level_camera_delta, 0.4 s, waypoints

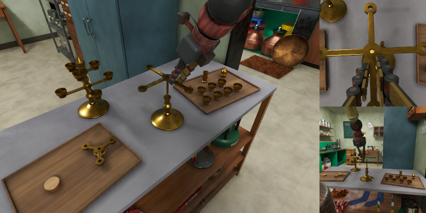R 43 312 527, -32 85 41, 78 -1 63, 12. Camera 1348, -1 63 78, 100 2 0

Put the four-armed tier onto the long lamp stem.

R502508533501500501488
